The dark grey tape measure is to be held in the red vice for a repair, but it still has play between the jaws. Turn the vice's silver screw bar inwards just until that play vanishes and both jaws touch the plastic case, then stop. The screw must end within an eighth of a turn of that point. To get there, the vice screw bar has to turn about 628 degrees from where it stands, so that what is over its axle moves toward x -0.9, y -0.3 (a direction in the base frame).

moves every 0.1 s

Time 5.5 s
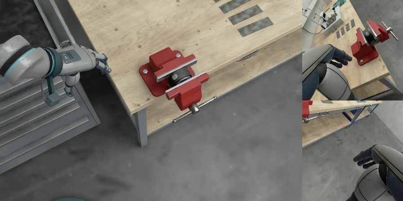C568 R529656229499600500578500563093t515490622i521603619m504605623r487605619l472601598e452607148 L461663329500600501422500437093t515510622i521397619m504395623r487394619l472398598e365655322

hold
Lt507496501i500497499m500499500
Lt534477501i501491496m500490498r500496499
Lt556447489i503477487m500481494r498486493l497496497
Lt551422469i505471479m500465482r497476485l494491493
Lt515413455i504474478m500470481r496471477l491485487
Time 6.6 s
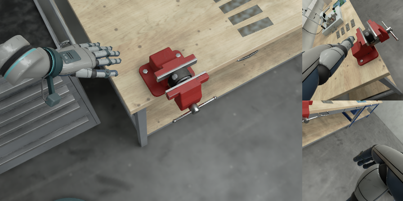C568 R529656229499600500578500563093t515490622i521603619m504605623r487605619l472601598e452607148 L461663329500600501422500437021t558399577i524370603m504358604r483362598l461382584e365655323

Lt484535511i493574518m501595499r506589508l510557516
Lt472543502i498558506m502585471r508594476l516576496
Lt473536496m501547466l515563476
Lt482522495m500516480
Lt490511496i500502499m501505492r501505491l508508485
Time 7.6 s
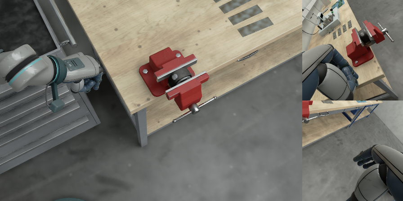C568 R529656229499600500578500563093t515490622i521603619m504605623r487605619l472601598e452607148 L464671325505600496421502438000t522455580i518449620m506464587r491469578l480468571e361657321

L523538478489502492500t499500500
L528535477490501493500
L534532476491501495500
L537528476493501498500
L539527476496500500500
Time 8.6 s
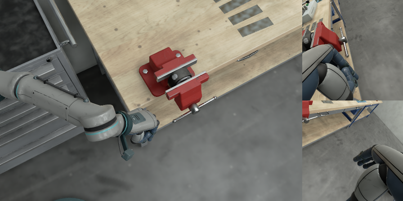C568 R529656229500600500578500563093t515490622i521603619m504605623r487605619l472601598e452607148 L502702298508598480422493438000t521455580i518450619m506464586r491469578l480468571e398666327

L538512471510494509500
L533509472513494510500
L527504477514495510500
L520502482515495509500
L516501486517496508500
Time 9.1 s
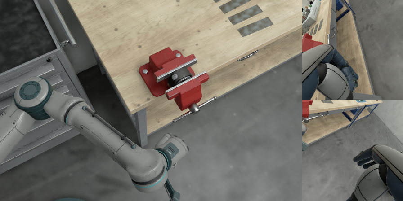C568 R529656228499600500578501563093t515490622i521603619m504605623r487605619l472601598e452607148 L517706285491600502430495429000t521455580i518450619m506464586r491469578l480468571e431665315

L513502489517497508500
L511502493517497507500
L509502495518497506500
L507502497518498505500
L506502499518500505500e518492477
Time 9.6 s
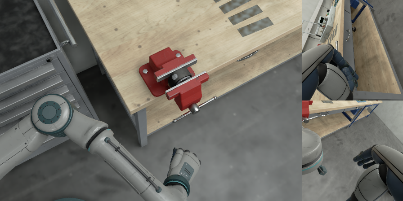C568 R529656229499600500578501563093t515490622i521603619m504605623r487605619l472601598e452607148 L523707283479592534434512426000t521455580i518450619m506464586r491469578l480468571e446656300

L505501500518501504500e515491478
L505501502518501504500e513486477
L504500505518501504500e511486478
L503500507518502504500e509486479
L502499510518503503500e507490483
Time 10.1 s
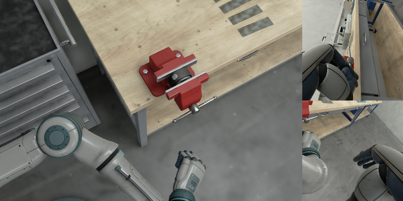C568 R529656229499600500578500563093t515490622i521603619m504605623r487605619l472601598e452607148 L525706286474573563431531435000t521455580i518450619m506464586r491469578l480468571e453650288

L502498513517504503500e505493487
L503497516517504504500e504496490
L504497519517504504500e503496491
L504497521517505504500e502495492
L505497523517506504500e501497495
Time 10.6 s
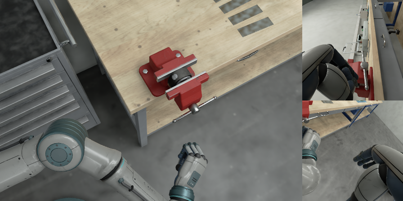C568 R529656229499600500578501563093t515490622i521603619m504605623r487605619l472601598e452607148 L527704296475547585424545453000t521455580i518450619m506464586r491469578l480468571e455647282

L506497524517506504500
L506497524516506504500
L506498521514506504500
L505499517512505504500
L503499510508503503500
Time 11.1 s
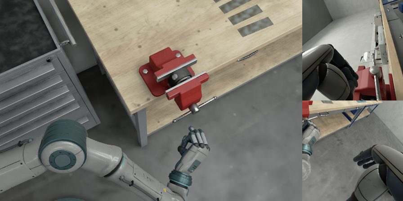C568 R529656229499600500578500563093t515490622i521603619m504605623r487605619l472601598e452607148 L531701308483520596416549475000t521455580i518450619m506464586r491469578l480468571e455648281

L501500504
hold
hold
L499500501
L495499509
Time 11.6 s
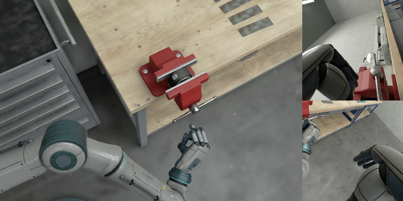C568 R529656229499600500578500563093t515490622i521603619m504605623r487605619l472601598e452607148 L531701309483517597416549477000t521455580i518450619m506464586r491469578l480468571e455648282

L490497518
L486498523
L484501523e488495520
L486505517
L489509508
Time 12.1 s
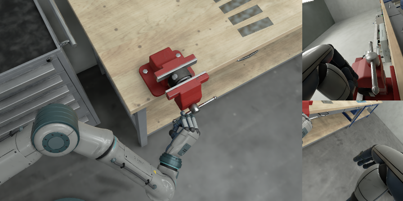C568 R529656229499600500578500563093t515490622i521603619m504605623r487605619l472601598e452607148 L524701319483517597416549477000t521455580i518450619m506464586r491469578l480468571e450645290

L491514501
L493519498
L497525499
L502530501
L510533506
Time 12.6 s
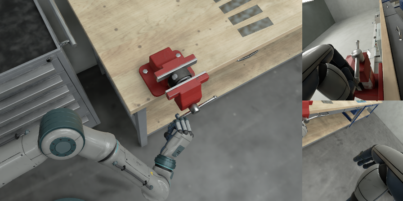C568 R528656228500600500578500563093t515490622i521603619m504605623r487605619l472601598e452607148 L521712320483517597416549477000t521455580i517449620m506464586r491469578l480468571e453652289

L520535512
L530528517
L535517519499501500500e503538495
L534502519i500499500e502528495
L532489519e503520493
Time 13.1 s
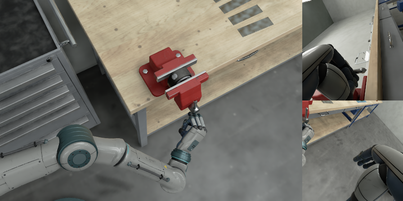C568 R529656229499600500578500563093t515490622i521603619m504605623r487605619l472601598e452607148 L536723328483517597416549477000t521455580i519455617m506464586r491469578l480468571e456671285

L526478516i499495502
L519470513i498490504
L511464508i498489504
L502461503i498490504
L493462498i498490503
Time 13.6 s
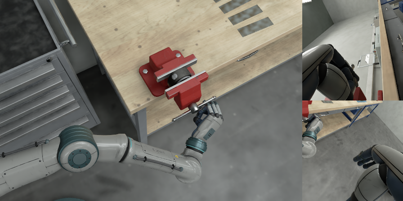C568 R529657229499600500578501563093t515490622i521603619m504605623r487605619l472601598e452607148 L545709333484517597415548478000t522455580i518453618m506464586r491469578l480468571e456667285

L484465496i499492502
L476471493i499493502
L471477489e486468516
L468488485i499497501
L467499483i500502499
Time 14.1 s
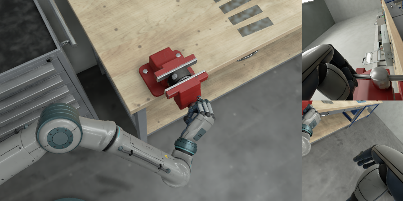C568 R529656229499600500578501563093t515490622i521603619m504605623r487605619l472601598e452607148 L534696328485517597416549478000t521455580i517442621m506464586r491469578l480468571e450649293

L468510483i500504499
L471520485i501508498
L477531489i501511497
L485539493e509519495
L498544500i502513496e511531495
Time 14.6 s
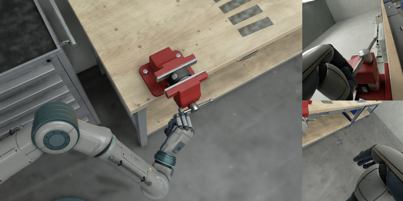C568 R528656228499600500578500563093t515490622i521603619m504605623r487605619l472601598e452607148 L521707321484517597416550478000t521455580i516440622m506464586r491469578l480468571e450648292

L510544507i502515496e511538494
L521537512i502512497e510541493
Re500500500 L530528515e506540493
L534515518i501504498
L535502520
